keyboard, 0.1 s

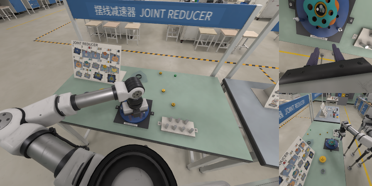R -21 511 279, -1 100 0, 97 1 24, 44. Base. Head -9 49. Camera 1422, 0 75 66, 100 0 0

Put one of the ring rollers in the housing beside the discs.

> d23 f3 s2 e1 x14
